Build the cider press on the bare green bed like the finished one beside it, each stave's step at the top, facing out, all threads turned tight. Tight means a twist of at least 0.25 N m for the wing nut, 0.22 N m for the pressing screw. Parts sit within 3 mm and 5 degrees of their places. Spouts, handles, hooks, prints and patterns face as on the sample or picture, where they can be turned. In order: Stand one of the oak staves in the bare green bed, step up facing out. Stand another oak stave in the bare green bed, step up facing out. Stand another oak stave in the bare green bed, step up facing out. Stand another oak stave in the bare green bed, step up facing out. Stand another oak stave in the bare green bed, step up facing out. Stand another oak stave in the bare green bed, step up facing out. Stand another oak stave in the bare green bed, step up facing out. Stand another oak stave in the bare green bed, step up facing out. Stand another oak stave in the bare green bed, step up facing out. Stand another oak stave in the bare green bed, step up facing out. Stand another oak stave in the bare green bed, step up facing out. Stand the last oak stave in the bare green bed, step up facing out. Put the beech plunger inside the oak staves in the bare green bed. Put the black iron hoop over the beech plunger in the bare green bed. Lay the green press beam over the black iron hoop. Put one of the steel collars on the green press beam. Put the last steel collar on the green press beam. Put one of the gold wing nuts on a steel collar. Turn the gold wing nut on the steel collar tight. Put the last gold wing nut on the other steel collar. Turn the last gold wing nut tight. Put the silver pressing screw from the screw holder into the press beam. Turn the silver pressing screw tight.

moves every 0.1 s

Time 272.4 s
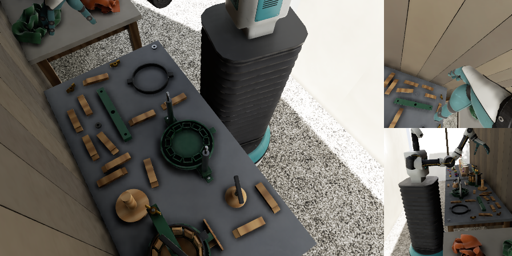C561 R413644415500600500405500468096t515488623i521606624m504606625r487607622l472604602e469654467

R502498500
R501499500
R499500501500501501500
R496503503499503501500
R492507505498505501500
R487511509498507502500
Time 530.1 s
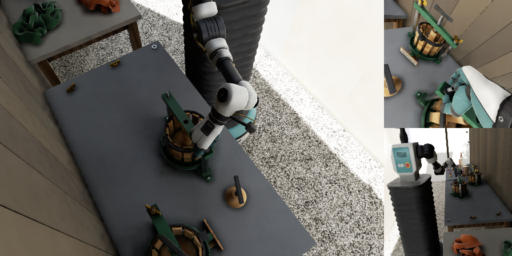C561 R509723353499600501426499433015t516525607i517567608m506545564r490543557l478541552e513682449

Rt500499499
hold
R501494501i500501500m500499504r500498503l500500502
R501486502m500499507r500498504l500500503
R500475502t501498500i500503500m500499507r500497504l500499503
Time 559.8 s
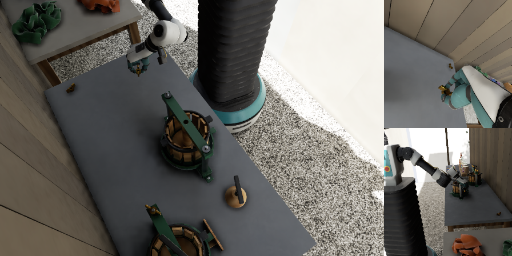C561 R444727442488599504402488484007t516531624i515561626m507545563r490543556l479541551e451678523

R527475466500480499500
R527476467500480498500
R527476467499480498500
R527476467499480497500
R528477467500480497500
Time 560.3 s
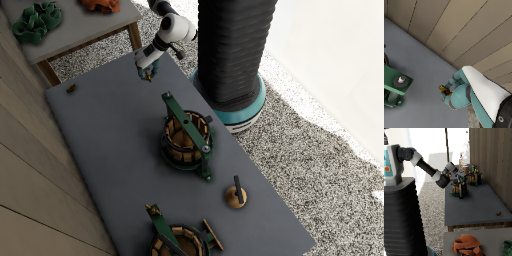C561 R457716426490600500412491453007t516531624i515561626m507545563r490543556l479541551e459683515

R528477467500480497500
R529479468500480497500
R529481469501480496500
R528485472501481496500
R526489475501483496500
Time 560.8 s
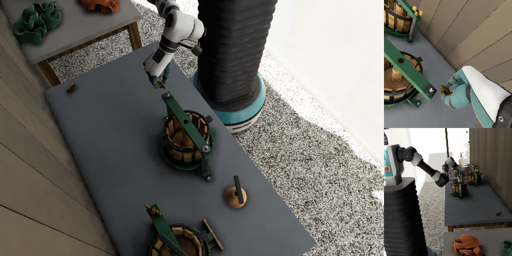C561 R471708411496600500432497427007t516531624i515561626m507545563r490543556l479541551e469686504

R521496482501488497500
R513503490501494498500
R507507497500498499500
R502506500t500508498i501491497l500501499
R501504502t500505499i501494498
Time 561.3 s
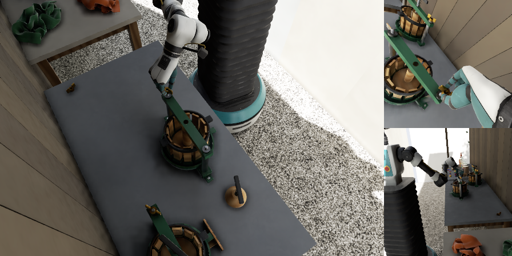C561 R475710406499600500438500421008t515531624i515561626m507545563r490543556l478542551e475688501

Rm500499501r500500501l500500501
Rm500499502r500499502
Rl501499502
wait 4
R500499501
hold
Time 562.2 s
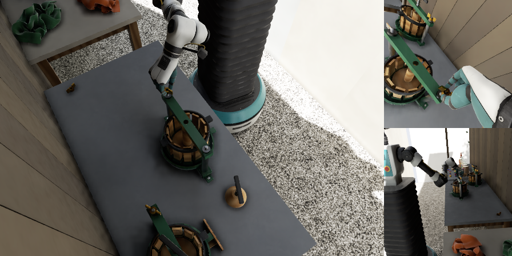C561 R475711407499600500438500422008t515530625i516561625m507544565r490542558l479541553e475688501

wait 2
R502498501
R502499501
R502500501499500501500
R502500501
R502501501
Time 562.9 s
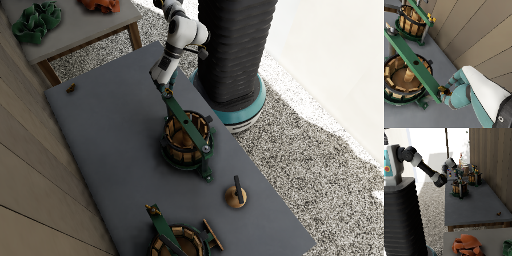C561 R476711407498600500438499422008t515530625i516561625m507544565r490542558l479541553e475689502

R501501500
R500502501
R500502501
hold
hold
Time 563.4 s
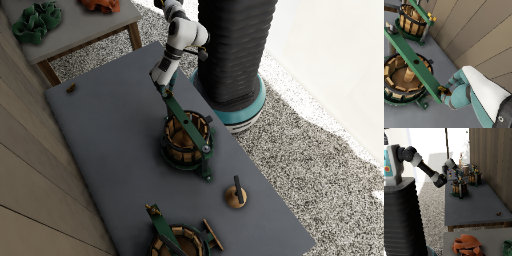C561 R475713407498600500438498422008t515530625i516561625m507544565r490542558l479541553e475689502

hold
R501500501t501507498m500500501
R501501501t501508498
R501502501
R502502501t501506499i501494499
R502501501500501500500t500502500i500498500
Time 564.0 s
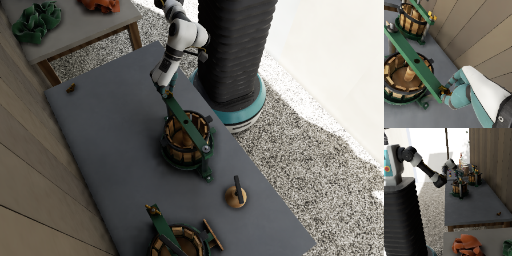C561 R476714407498600500438498422008t515530624i516562626m507544566r490542558l479541553e476690503

R502499501500502500500t500499500i500501500
R503498502500503500500t500496500i500503500
R503497502500505500500t500494500i500505500
R504496502501506500500t500484500i500518499m500499503r500500502l500499502
R503496501501507500500i500519499m500499505r500500504l500498503
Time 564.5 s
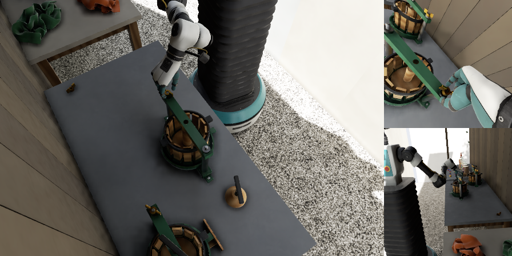C561 R477714407498600500432499426024t515520625i515574626m507543567r490542559l478540554e479691501

R502496502500507500500i500512499m500500506l500498503
R500497504500508500500i500502500m499500505r500500503l501498503
R498496507500507500500
R498496510500506499500m500500502r500500502l501500502
R499497514500504500500r500500502
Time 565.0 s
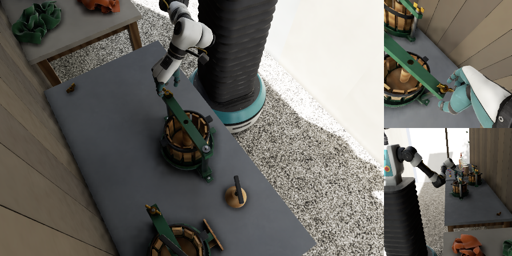C561 R476713410499600501424500435034t515513624i515580625m506543574r490542564l479538558e480691501

R501497516500503500500
R504498518r500499501l500500501
R507498518r500499501
R514499517
R521499513r500499501
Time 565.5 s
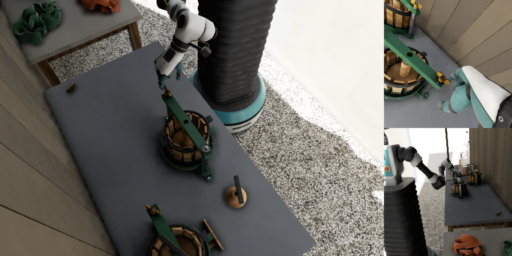C561 R479713417499600500423499436036t515513624i515584625m507543574r490541565l479538559e478693506

R527499502
R528499489i500495500
R519499477i500494500
R506499470i501494500
R488499472500500500500
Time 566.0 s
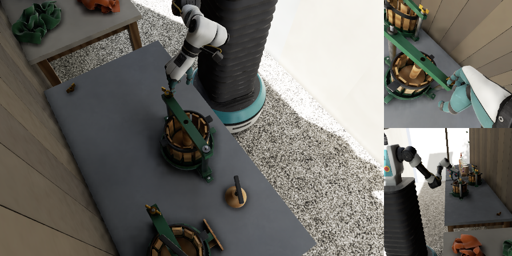C561 R487713410499600501423500436032t515513624i514576625m507543574r490540566l479538559e492695500

R475500482i501501500
R469499500i501503500
R473499516i500505501
R487498529i500506501
R502498533i499506500
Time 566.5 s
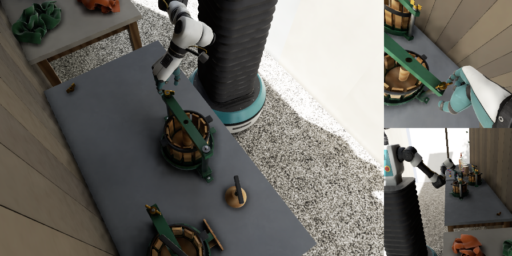C561 R476713413499600501423500436034t515513625i516581626m507543574r490540566l479538559e479692502

R519498527
R529498515
R531499496i499496500
R526499481i500494500
R512499471i501493500
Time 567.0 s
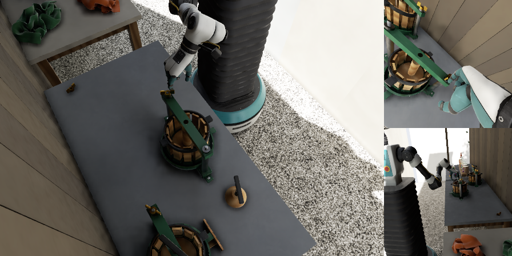C561 R487713415499600501423500437034t515513624i514581625m507543574r490540566l479538559e489696504

R496499469i502495500
R479499477
R470500492
R471499511i501504501
R480498525
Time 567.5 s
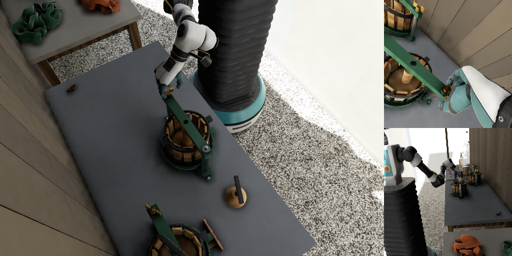C561 R477714409499600501423500436032t515513625i516577626m507543574r490540566l479538559e484692499

R496498532i500505500
R512498531i499503500
R526499519i498500500
R533499505i498497500
R529499486
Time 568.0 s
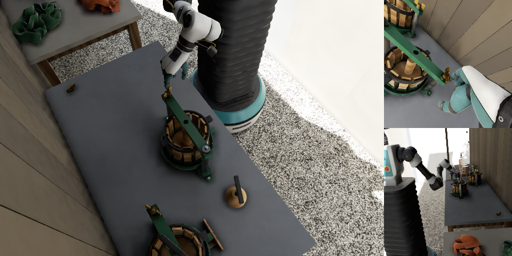C561 R484714418499600501423500436036t515513624i514585626m507543574r490540566l479538559e484696506

R519499474i501494500
R501499469i502494500
R486499472
R473499486
R469499502
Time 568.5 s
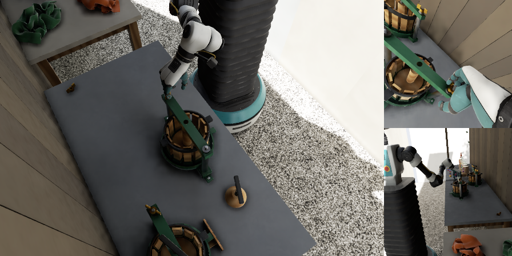C561 R483714407499600501423500436032t515513624i515576625m507543574r490540566l479538559e489693497

R476499520i500504500
R488498530
R506498532i499505500
R520498526
R531499511
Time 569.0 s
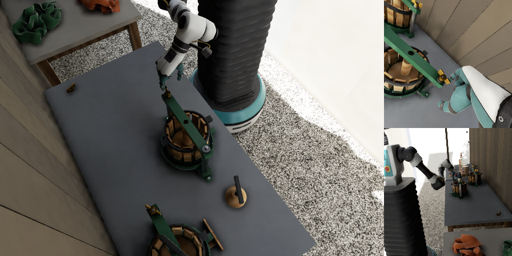C561 R480714418499600500423500436036t515513625i515585625m507543574r490540566l479538559e479694507

R532499495i500496500
R523499478i500494500
R510499469i501493500
R491499470
R477500479
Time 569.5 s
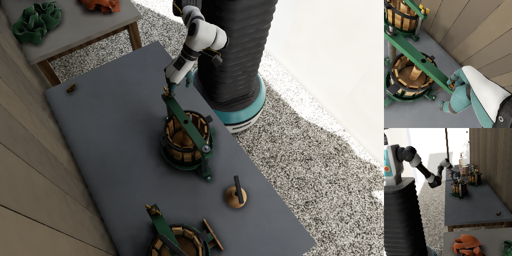C561 R485714408499600501423500436032t515513624i515576625m507543574r490540566l479538559e492695499

R469499496i501502500
R471499512i501504500
R483498524
R495498528i500505500
R506498524i499503500
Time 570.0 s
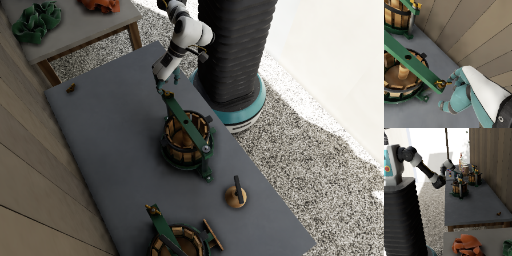C561 R476714414499600501423500436035t515513625i516582625m507543574r490540566l479538559e478692504

R512498518
R514498512
R513498508i499496500
R511499504i499492500
R511499503i500489500
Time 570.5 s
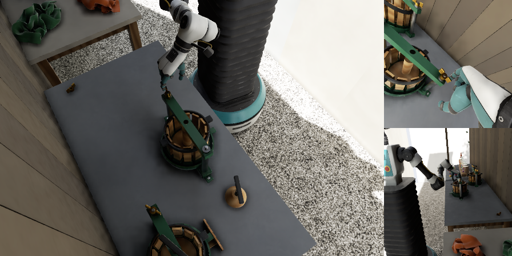C561 R481714418499600501423500436039t515513624i514590625m507543574r490540566l479538559e480695507

R510498502i501486501
R509498501i502483501
Ri502482500
Ri502481500
R505499501i503479499
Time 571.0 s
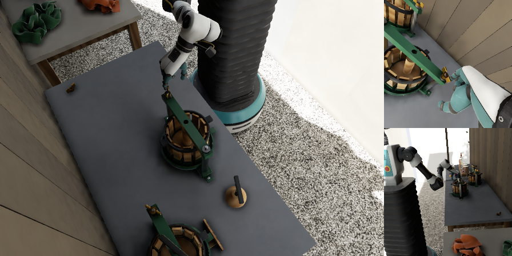C561 R482714418499600501423499437038t515513624i513588625m507543574r490540566l479538559e483696507

Ri503478499
Ri504478498
Ri504477498
Ri504476498
hold
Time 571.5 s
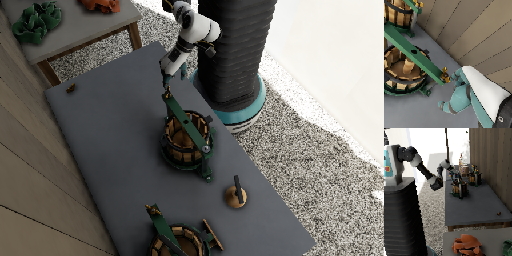C561 R482714418498600501422499437036t515513625i514584625m507543574r490540566l479538559e483696507

Ri504476497
Ri504476497
R507498500
R508498500i504476497
R509498500i504476496
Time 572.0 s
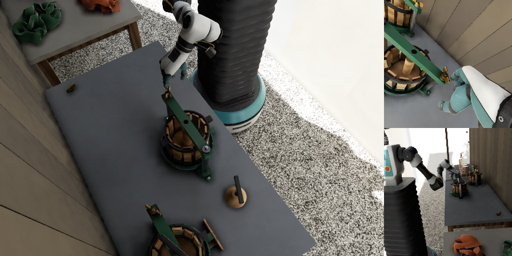C561 R482714418498600501422499437035t515513625i515582625m507543574r490540566l479538559e484696507

hold
hold
R507499500i504475496
R503498500
R498497501
R495493501
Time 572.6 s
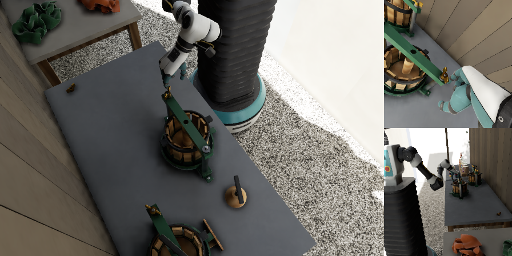C561 R481714418498600501422499437033t515513625i515579625m507543574r490540566l479538559e482695507

R496488500
R499479498i502489497
R498473499t500505500i499501502
R492470500499502500500t500503500i497507503
R486473502499504500500t501515498i499497500m500500498r500500498l500501499
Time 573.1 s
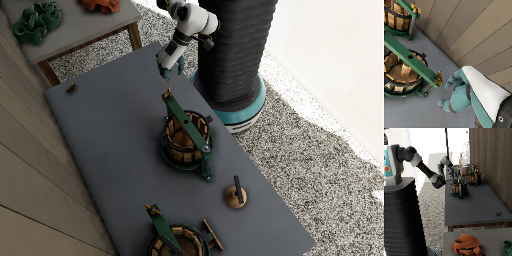C561 R479705418499600500423500437021t515516625i517561624m507543574r490540566l479538559e476691504

R482485503499505500500t500507500i498509502m499500500r499500500l500501501
R484497503t500507499i499502500r499500500l500500501
R490503502t499500501i498509502m500500501r500500501
hold
hold
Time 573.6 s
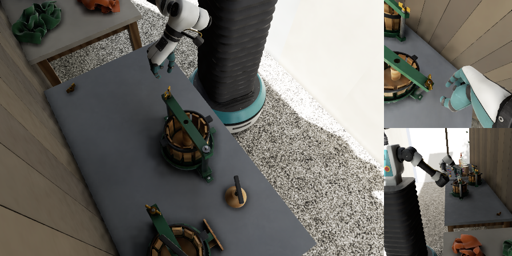C561 R472703419499600500420499440017t515524624i515568625m506543574r490540566l478539560e468686505

Ri500502500
hold
hold
hold
B505497495
B513493487
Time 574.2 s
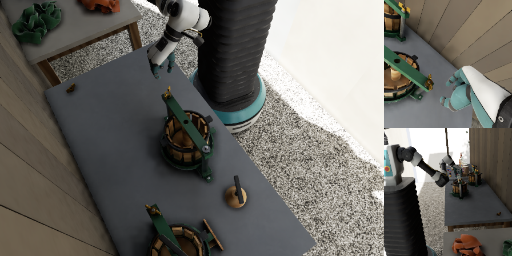C561 R472702419499600499420499441018t515524625i515570625m506543574r490540566l479539560e468686504

R501499499500501500500 B523487476
B531482467
B539476460
B544473455
B547471451
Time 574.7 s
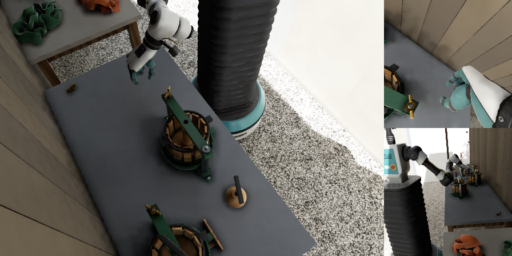C561 R452702411499600500413499451018t515524625i515570625m506543574r490540566l479539560e459686496

B547471449
B546471450
B543473454
B539476459
B532481466
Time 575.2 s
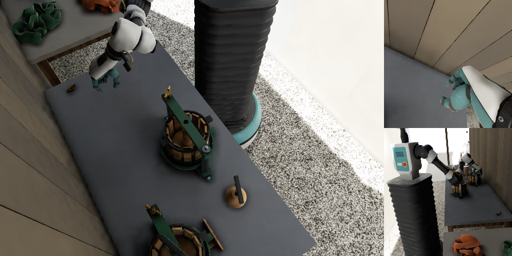C561 R423703404499600500406499467018t515524625i515570625m506543574r490540566l479539560e443686487

B524486475
B514492485
hold
hold
hold
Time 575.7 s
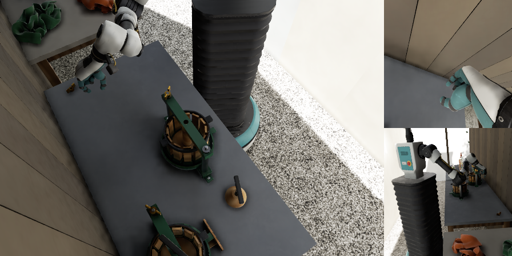C561 R414702403499600500404499471018t515524625i515570625m506543574r490540566l479539560e438686486

hold
hold
hold
hold
hold
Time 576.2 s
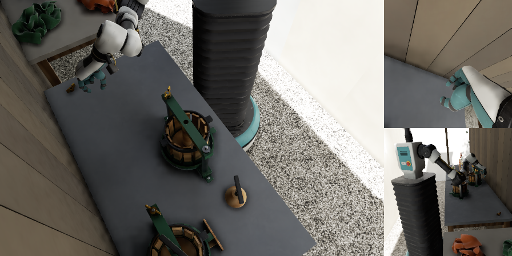C561 R414703403499600500404499471018t515524625i515570625m506543574r490540566l479539560e439686485

hold
R497503506
R490510511500502501500
R480521520500505502500
R474528525499508503500
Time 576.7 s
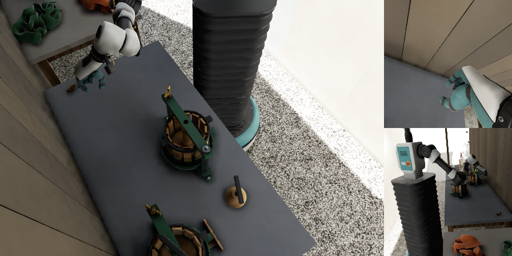C561 R412705406499600500404499473018t515524625i515570625m506543574r490540566l479539560e434683491

R470533530500511503500
R468534531500513503500
R467535531500515503500
R467535531500516503500
R467534531500517503500
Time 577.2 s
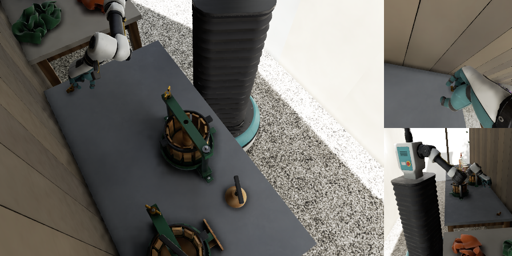C561 R396722420494600500400494493018t515524625i515570625m506543574r490540566l479539560e427676504

R466534531500518502500
R465534531500518501500
R465534531500518500500
R466533532500518500500
R466533532499518499500
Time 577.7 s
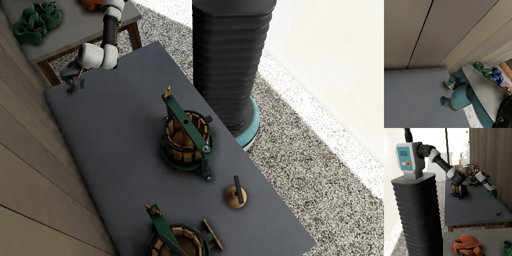C561 R377741437493600503404493526018t515524625i515570625m506543574r490540566l479539560e429678506

R466532532499516499500
R467532532499514499500
R470530530499512499500
R475527526499509499500
R483520518499505499500
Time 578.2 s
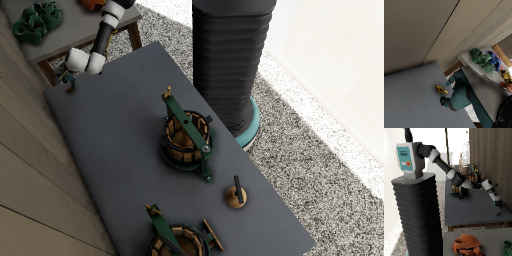C561 R361757451496600502412496547018t515524625i515570625m506543574r490540566l479539560e432682501

R491514511
R495507505500501501500
R499504503
R501501501
R501499500500500500500
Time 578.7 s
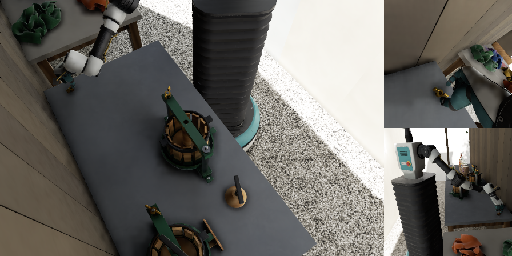C561 R358762455497600502413496549018t515524625i515570625m506543574r490540566l479539560e434684497

hold
R501497500
hold
hold
R501502500
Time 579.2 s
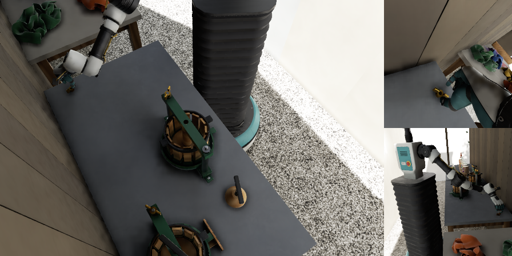C561 R358762455497600502413496549018t515524625i515570625m506543574r490540566l479539560e434684497

R501507499
R501512498
R501513499
R501512500
R502508500
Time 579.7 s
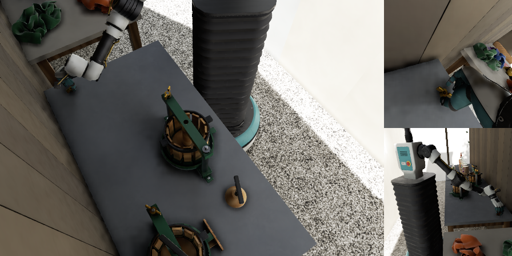C561 R357768454497600502413497549018t515524625i515570625m506543574r490540566l479539560e438686489

R502504500
hold
hold
Rt500506500i500495500
hold
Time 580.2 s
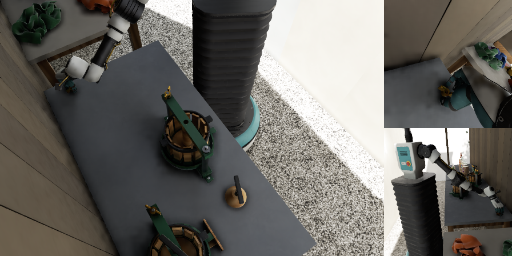C561 R357770454497600502413496549017t515525625i515569626m506543574r490540566l479539560e439686487

Rt500506500i500495500
Rt500506500i500494500
Ri500494500
Rt500501500i500496500
Rt500506498i501495498l500500499
